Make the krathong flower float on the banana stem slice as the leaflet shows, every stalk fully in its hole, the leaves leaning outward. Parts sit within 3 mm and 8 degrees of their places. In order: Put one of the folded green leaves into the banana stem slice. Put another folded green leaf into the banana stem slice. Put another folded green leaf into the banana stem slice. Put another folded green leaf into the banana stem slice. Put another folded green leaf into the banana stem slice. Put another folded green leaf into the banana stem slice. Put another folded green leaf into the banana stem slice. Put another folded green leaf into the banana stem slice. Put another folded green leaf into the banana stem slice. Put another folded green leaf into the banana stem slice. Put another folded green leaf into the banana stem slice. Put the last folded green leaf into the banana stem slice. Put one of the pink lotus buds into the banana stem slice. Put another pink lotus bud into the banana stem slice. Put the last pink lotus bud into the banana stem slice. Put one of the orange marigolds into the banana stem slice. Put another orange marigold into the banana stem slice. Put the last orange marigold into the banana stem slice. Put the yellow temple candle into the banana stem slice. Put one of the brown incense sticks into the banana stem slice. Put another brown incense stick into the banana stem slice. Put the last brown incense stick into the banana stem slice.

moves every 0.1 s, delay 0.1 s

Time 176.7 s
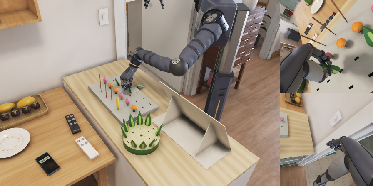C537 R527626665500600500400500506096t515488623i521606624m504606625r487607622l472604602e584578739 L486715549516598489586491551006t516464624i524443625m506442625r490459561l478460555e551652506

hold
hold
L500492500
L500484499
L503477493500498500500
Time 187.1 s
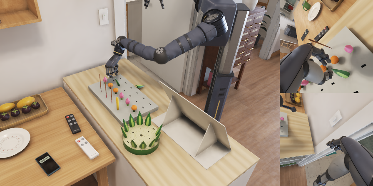C537 R527626665500600500400500506096t515488623i521606624m504606625r487607622l472604602e584578739 L461709575519598492581489558020t515471624i524436625m507436625r490459566l479461560e534656540

Le509519511
Le509518512
Le507513509
hold
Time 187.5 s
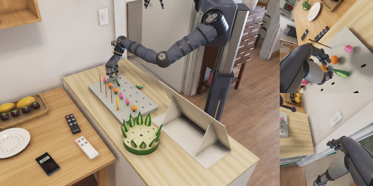C537 R527626665500600500400500506096t515488623i521606624m504606625r487607622l472604602e584577739 L461709575519598492581489558020t515471624i524436625m507436625r490459566l479461560e537663545

hold
L500501500i500501500m500501500
L502507501t500497500
L505514502500499501500t501487497i499506499m499506498r500500498l500500498
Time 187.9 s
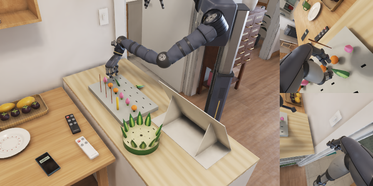C537 R527626665500600500400500506096t515488623i521606624m504606625r487607622l472604602e584577739 L461710575519598492581489558019t515470624i524437625m507436625r490459566l479461560e537664545

L507519503t500497500i499502500m500501500r500501500l500500499
L506520504t501489496i499507498m500506498r500500498l500500499
L506519504t499505501i500499500m500498501r500500501l500500501
L505516504t500496499i500502499m500502499r500500499l500499500
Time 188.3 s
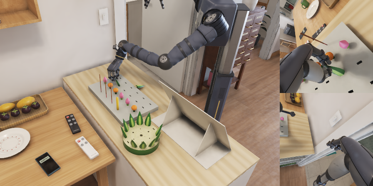C537 R527626665500600500400500506096t515488623i521606624m504606625r487607622l472604602e584577739 L464718576518598492580490559004t516461622i523442624m506441624r490460565l479461559e540668546

L504512503t500496500i500502500m500502500r500500497l500500498
L502508502t501493498m500503499l501500497
L501504500m500503499l501499497
Lt501498499m500503499r500500497l501499498
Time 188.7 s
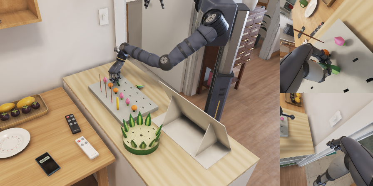C537 R527626665500600500400500506096t515488623i521606624m504606625r487607622l472604602e584577739 L465721577518598492580490559005t515461622i523442625m506440624r491460562l479460556e541669547

Lt501500501i500501500m500502500l500500498
Lt500501501m500501500r499499497l500500498
Lt500502501i500499500r499499499
L501502500t500501500m499500500r500499501l500500501
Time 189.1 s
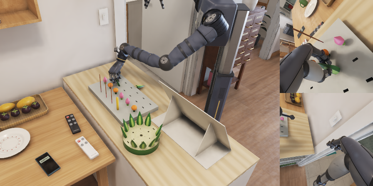C537 R527627665500600500400500506096t515488623i521606624m504606625r487607622l472604602e584578739 L465722577518598492580490559007t515464624i523442625m506441625r490459559l479460554e541669547

Lt500501500m500499500r500500502l500500502
L500501500r500500503
Ll500500502
Lm500501500r500500502
